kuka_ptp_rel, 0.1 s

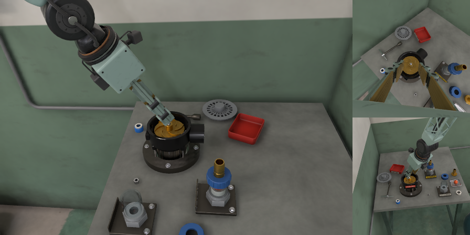R joints -36 51 99 4 1 -4, 810 574 972, 38 28 -88, 59 -81 0, 55. Torso joints 257. Camera 941 -37 1426, -11 78 -61, 99 9 -6

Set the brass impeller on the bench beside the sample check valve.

PTP_REL {A1 0.01, A2 0.00, A3 0.01, A4 0.17, A5 -0.02, A6 -0.18}
